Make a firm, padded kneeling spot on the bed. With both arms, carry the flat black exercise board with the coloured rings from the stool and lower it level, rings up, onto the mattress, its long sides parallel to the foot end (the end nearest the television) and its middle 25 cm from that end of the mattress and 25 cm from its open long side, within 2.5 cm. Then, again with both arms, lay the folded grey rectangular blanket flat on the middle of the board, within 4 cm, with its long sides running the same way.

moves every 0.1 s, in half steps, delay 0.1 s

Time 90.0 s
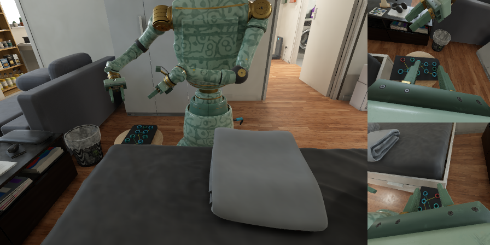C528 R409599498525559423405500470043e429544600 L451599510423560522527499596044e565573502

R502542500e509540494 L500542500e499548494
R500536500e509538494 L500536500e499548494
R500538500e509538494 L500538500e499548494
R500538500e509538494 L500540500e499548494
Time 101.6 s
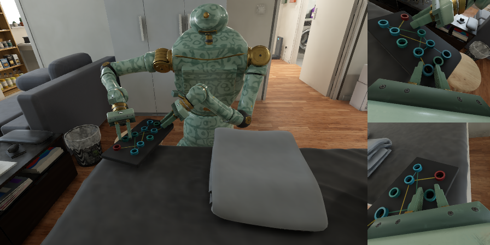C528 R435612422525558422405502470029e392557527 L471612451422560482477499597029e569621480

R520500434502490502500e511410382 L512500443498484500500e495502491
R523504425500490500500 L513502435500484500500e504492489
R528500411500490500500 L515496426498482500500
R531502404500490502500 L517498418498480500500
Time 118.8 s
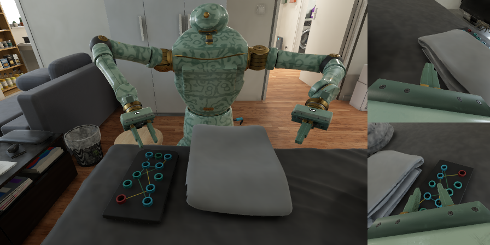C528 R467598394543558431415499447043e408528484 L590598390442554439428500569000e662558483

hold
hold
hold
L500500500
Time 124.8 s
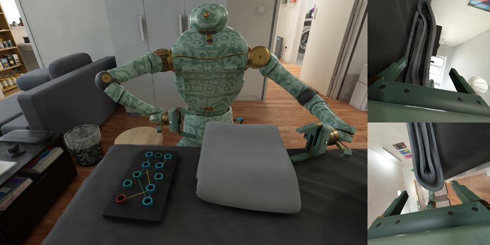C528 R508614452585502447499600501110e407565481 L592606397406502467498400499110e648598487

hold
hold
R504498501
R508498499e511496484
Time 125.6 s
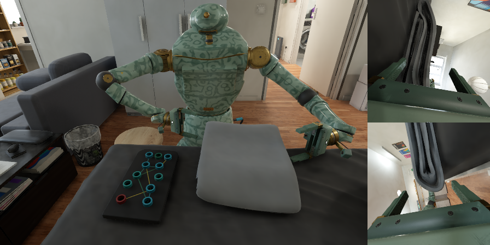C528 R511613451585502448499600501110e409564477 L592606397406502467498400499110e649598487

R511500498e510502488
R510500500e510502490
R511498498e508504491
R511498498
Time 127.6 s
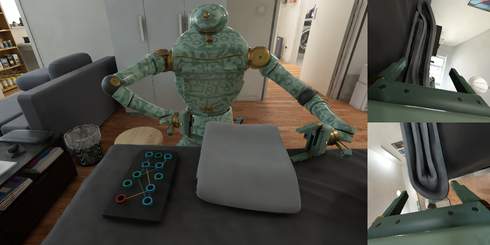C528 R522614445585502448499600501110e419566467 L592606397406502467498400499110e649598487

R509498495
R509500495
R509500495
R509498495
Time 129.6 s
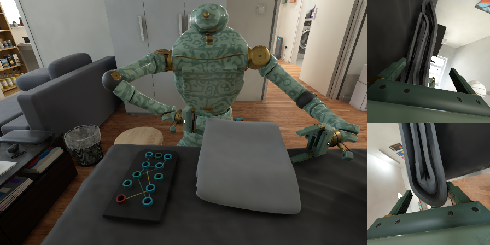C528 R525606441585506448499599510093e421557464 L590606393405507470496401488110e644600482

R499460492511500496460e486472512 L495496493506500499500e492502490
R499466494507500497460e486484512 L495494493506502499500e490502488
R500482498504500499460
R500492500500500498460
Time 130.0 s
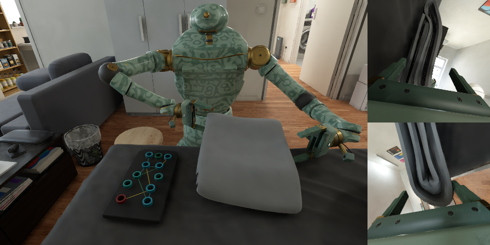C528 R525600440586509449500598518110e419552466 L589606391405509471496401484110e643601479

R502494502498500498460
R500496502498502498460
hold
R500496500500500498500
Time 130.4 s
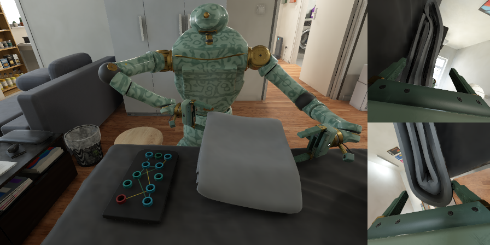C528 R525600440585508449501599517106e419553466 L589605391405509471496401484110e643601480

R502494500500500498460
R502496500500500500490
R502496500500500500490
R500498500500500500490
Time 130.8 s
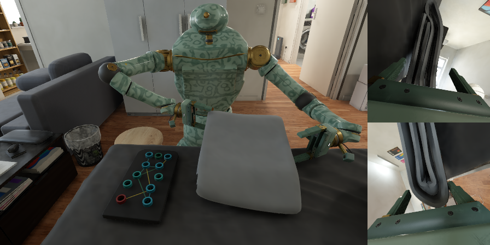C528 R525600440585508449501599517093e419552466 L589605391405509471496401484110e643600480

R500496500500500498490
R500492498500500498490 L500500502
R500488498502500498490 L498502502
R501486496504500499490 L498504502
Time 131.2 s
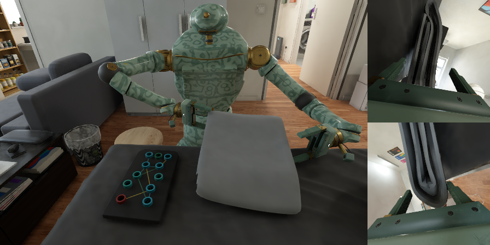C528 R524599439585508449501598518087e419551466 L589606391405509471496401484110e643601480

R502502502498500500490 L502496502
R501508504496500499490
R500500502500500500490 L500496500
hold
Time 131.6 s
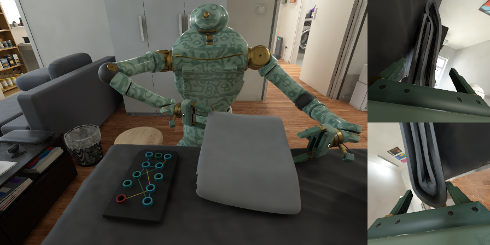C528 R524599440585508449501599517085e419552466 L589606391405509471496401484110e643601480

R502498500500500498500
hold
L498500502
L496502501
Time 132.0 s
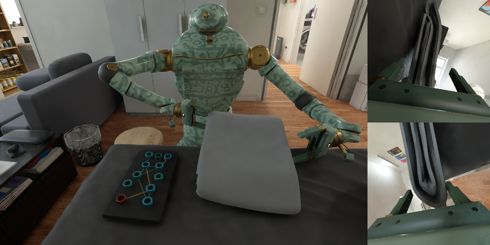C528 R524600440585508449501599517085e419552466 L589606391405509471496401484110e643601480

L492504501
L490504500e490510498
L490502498e488512498
L490500498e490508498
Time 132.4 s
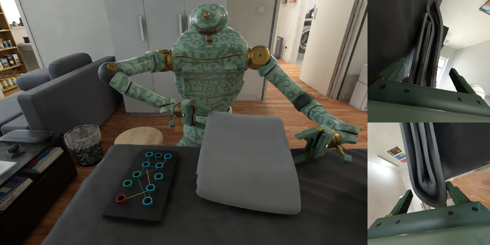C528 R524600440585508449501599517085e419552466 L587607391405509471496401484110e641602479

L490500498e490506498
L490498498e492506499
L490500498e492506497
L490500498
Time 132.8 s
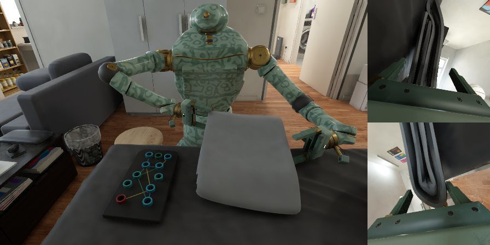C528 R524600440585508449501599517085e419552466 L585607390405509471496401484110e639604479

L490498498
L488498498
L489498496
L490500496
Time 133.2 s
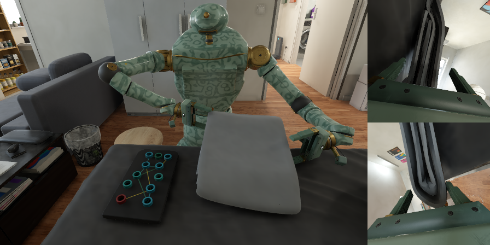C528 R524600440585508449501599517085e419552466 L582607389405509471496401484110e638604478

L490500498
L490500498
L488500498
L490500498
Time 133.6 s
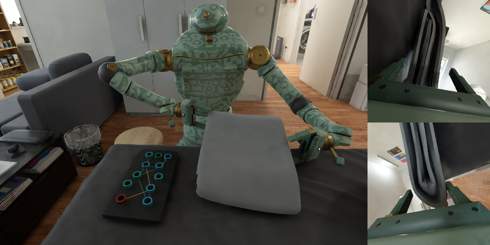C528 R524600440585508449501599517085e419552466 L580608389405509471496401484110e636605477

L490498498
L490498498
L490498498
L488500498
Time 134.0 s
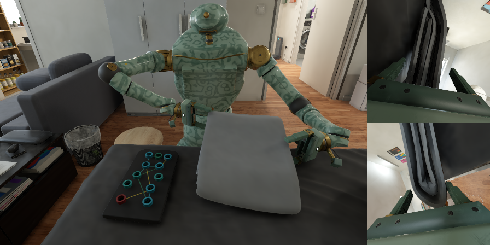C528 R524600440585508449501599517085e419552466 L578608388405509471496401484110e635605476

L488500498
L490500498
L490500498
L492498499
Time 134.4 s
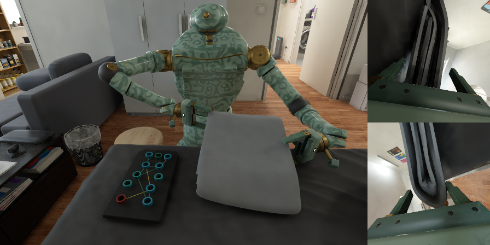C528 R524600440585508449501599517085e419552466 L575608387405509471496401484110e634606475

L496498499
hold
hold
L500498502500500500478
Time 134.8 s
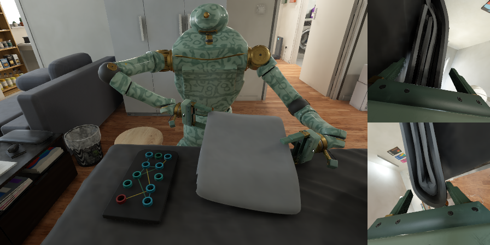C528 R524600440585508449501599517085e419552466 L574608387405509471496401484110e634606475

hold
hold
hold
L500496502500500500460
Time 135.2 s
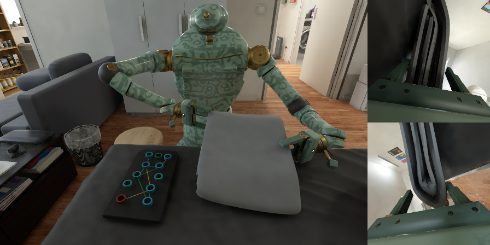C528 R524600440585508449502598518085e419552466 L574608387405509471496401484089e634606475

L500496502500500500460
R502498502497498504490 L500494502500500500490
R502496502497498504490 L500494502498500500490
R502498502498500502490 L500494502498500500490
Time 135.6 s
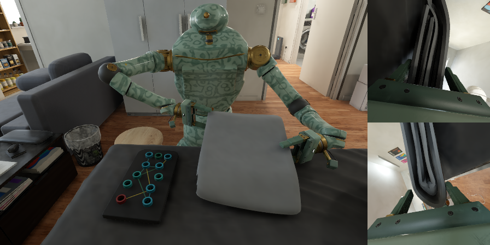C528 R525599439585507449502598518082e419553466 L575608387405509471496402483083e634606475

R500496502495500503500 L498490502496500499500
R500494502493498503500 L498484502494500501500
R497492504489498504500 L495472503487500502500
R497490506483500505500 L493460503483500503500
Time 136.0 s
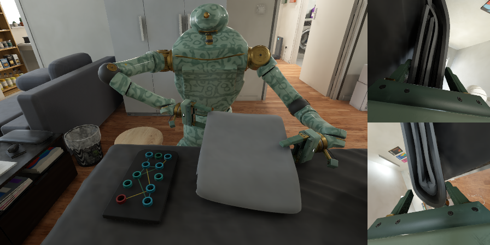C528 R524599440585506448502599514082e418553467 L574606387405508471496401486082e634606475

R495490505481500507500 L493454503479500502500
R495490503481500507500 L493452503479500504500
R495492503485500505500 L493460503483500503500
R497494504489500504500 L495472503489500502500
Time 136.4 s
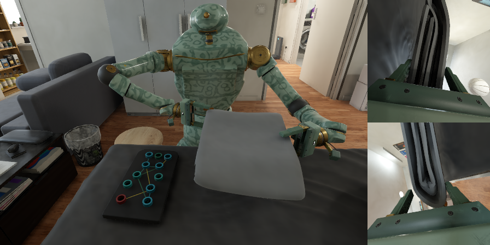C528 R523597440585500448500600501082e417555468 L573598387405502470498400500082e633606475

R500496502 L497482504493500503500
R500496502497498506500
hold
R502500502499500504500
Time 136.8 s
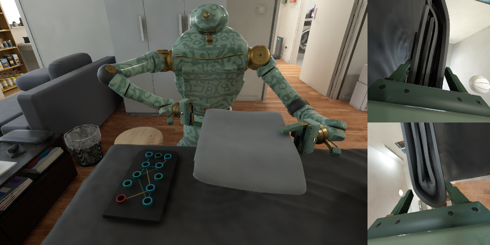C528 R523596440585499448500600498082e417554468 L573596387405501470498400502082e633606475

hold
L500492502
hold
R496500501499500506500 L494490501
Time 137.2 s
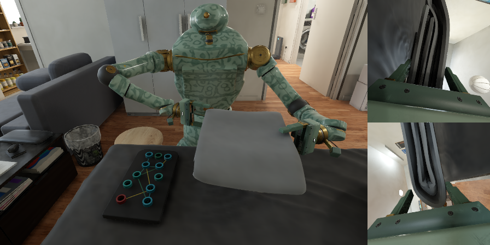C528 R523597440585499448500600498082e417555468 L573596387405501470498400502082e633606475

R486500500499498508500 L484488501497500504500
R470502497 L468490498
R454502494 L452492496
R435502491 L434492494
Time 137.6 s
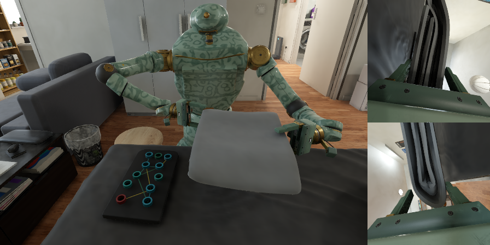C528 R516597439586500449498600498083e412552473 L566596386405501470498400503082e630607473

R419500488 L422488492
R411500486499500504500 L414490491
R409500486 L412492491499502504500
R409500484 L412494493499502504500
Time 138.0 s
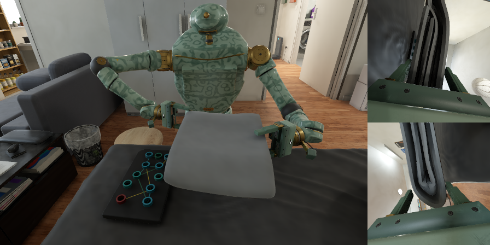C528 R498597436587501450498600498083e402547487 L548596383405501468498400503082e621610468

R407500484501502504500 L412494493499502504500
R405500483 L410494492
R407500484500502502500 L412492493499502504500
R407502484500500502500 L412494493
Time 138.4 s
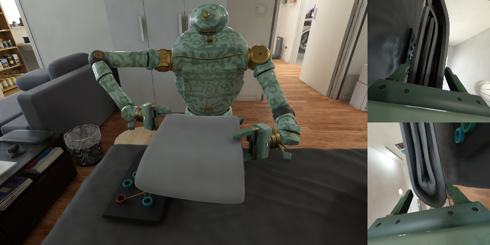C528 R477597433587501451498600498083e398543497 L528596380406501466498400502082e609610463

R409502484 L412494493
R409500484 L410494492499504504500
R409500484 L410492492
R409500484 L412492493499504504500
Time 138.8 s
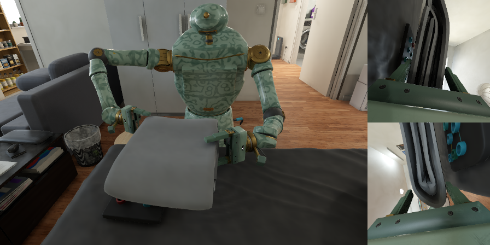C528 R457598429587501451498600498083e396541501 L508597377406501466498400503082e595609458

R413502485501500504500 L416496495
R429512487 L431506498502502502500
R449526491502502502500 L451520500
R472532495502502502500 L473528501501504504500
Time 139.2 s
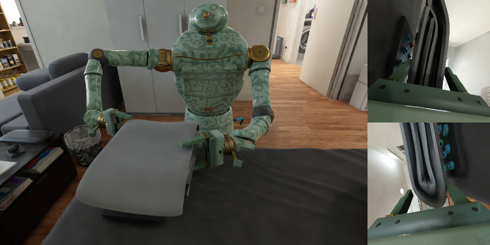C528 R442601427588501452498600499083e397544499 L493600375406502465497400502082e582606456

R489530496 L489528504
R498524500503502505500 L499520506501504504500
R500518500 L499514506
R500512500 L499506506502504502500
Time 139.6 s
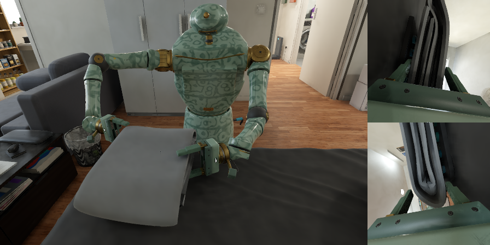C528 R440607426588502452498600500083e398547496 L492607374406502465498400501082e578606457

hold
hold
R500498502499500504510 L501490508499504506510
R500500500499500504516 L501496508499504504517
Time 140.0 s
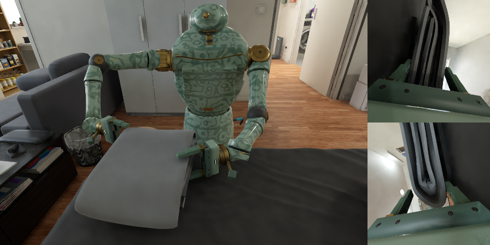C528 R440607426588502452498600501084e398547495 L492607375406502465498400500090e578606457

R500500500
R500496500500502502511 L500498502500502502510
L500496502
hold
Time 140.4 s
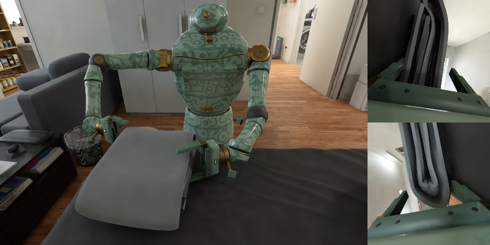C528 R440608426587503451497600501110e398547495 L492607375406501466498400500110e578606457

hold
hold
hold
R498498510 L500500502
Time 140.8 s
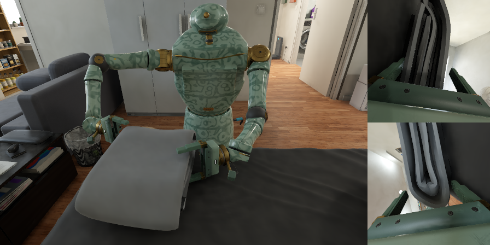C528 R440608426587503451497600501110e398547495 L492607375406501466499400500110e578606457

R494498521 L502502502
R490498533 L510502504
R487498540 L520500503
R486498544 L532498506
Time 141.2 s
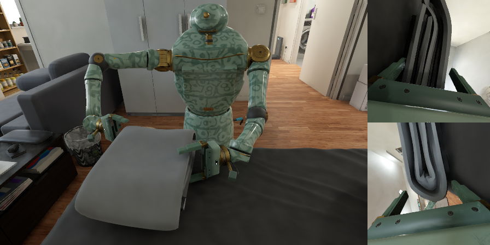C528 R438608432587503451496600501110e396547502 L494608376406501466499400500110e580607458

R486496546 L541498507
R486488546 L547500508
R486476544 L547496508
R491464537500498500500 L547486510
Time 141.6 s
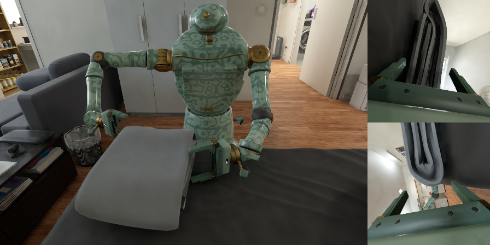C528 R434605442587504451496600501110e393546514 L504608377406501466499400500110e588611460

R493456529 L543476510
R494462521 L537466507
R495474515 L532456506
L521462506
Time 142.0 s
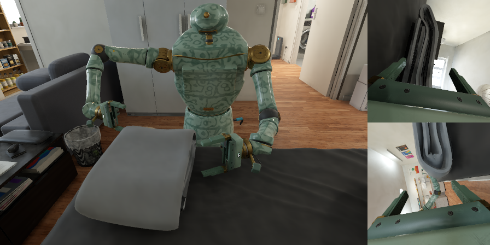C528 R433598447587504451496600501110e394538517 L512601379406501466498400500110e596611461

L513474504
R500498500 L508488501
hold
hold
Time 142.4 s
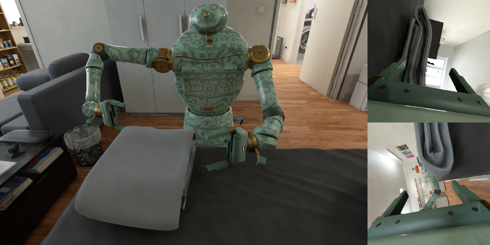C528 R433598447587504452496600501110e394538517 L514598379406501466498400500110e599610460

hold
R495494505 L503492505
R490490508 L511488508
R481484513 L522480512
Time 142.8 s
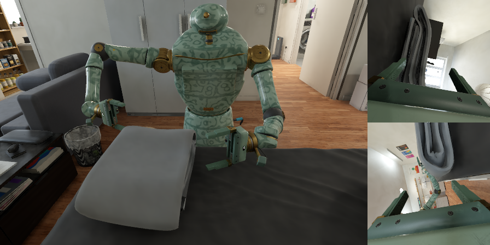C528 R432597448587504452496600501110e394537517 L515597380406501466499400500110e600610461

R472480519 L533474518
R465474524 L543466524
R461470526 L546462524
R463472524 L543464524
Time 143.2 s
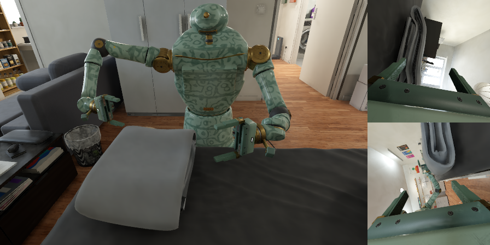C528 R424592453587504451496600501110e395531518 L524590384406501466498400500110e610610463

R470476521 L535470520
R479482515 L524480514
R486490510 L514486511
R493494505 L507492505
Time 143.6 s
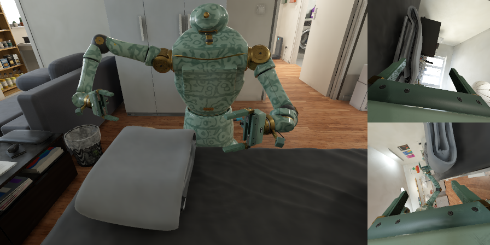C528 R419588456587504451496600501110e396528519 L530586387406501466498400500110e616609464

hold
hold
hold
hold
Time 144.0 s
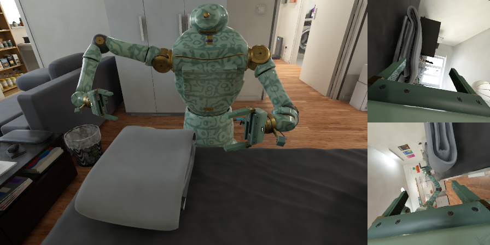C528 R418588456587504452496600501110e396528519 L530585387406501466499400500110e616609464

hold
hold
hold
hold
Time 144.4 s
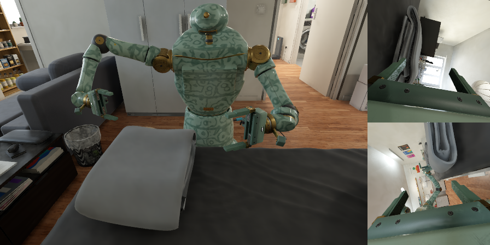C528 R418588456587504452496600501110e396528519 L530585387406501466499400500110e616609464

hold
hold
hold
hold
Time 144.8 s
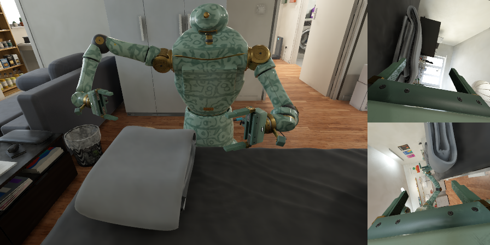C528 R418588456587504452496600501110e396528519 L530585387406501466499400500110e616609464

hold
hold
hold
